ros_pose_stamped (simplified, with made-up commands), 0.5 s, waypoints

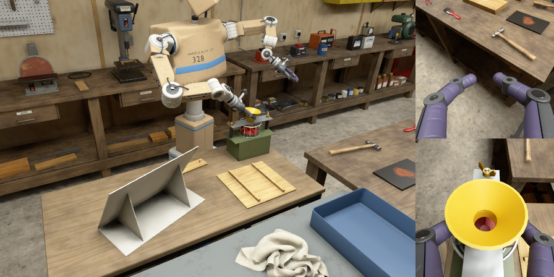R 407 14 226, 28 70 -66, 93 -37 0, 46, tips 0 -30 146, 0 32 146. L 422 451 318, 76 31 -57, 38 -93 0, 23, tips 0 20 146, 0 -19 146. Base. Camera 1235 -1243 924, -58 65 -49, 74 67 1
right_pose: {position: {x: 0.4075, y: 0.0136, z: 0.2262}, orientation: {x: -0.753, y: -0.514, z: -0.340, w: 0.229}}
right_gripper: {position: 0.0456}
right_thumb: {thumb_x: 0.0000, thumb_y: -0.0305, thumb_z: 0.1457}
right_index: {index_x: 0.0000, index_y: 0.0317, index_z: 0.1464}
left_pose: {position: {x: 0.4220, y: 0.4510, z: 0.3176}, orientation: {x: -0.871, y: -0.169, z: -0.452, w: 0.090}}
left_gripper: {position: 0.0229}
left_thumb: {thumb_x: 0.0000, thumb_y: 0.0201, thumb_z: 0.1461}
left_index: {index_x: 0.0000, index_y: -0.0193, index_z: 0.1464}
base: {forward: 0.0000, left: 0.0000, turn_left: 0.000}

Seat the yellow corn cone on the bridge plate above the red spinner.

right_pose: {position: {x: 0.4067, y: 0.0119, z: 0.2217}, orientation: {x: -0.735, y: -0.501, z: -0.379, w: 0.256}}
right_gripper: {position: 0.0306}
right_thumb: {thumb_x: 0.0000, thumb_y: -0.0138, thumb_z: 0.1416}
right_index: {index_x: 0.0000, index_y: 0.0057, index_z: 0.1384}
left_pose: {position: {x: 0.4219, y: 0.4507, z: 0.3178}, orientation: {x: -0.871, y: -0.170, z: -0.452, w: 0.090}}
left_gripper: {position: 0.0233}
left_thumb: {thumb_x: 0.0000, thumb_y: 0.0204, thumb_z: 0.1467}
left_index: {index_x: 0.0000, index_y: -0.0200, index_z: 0.1471}
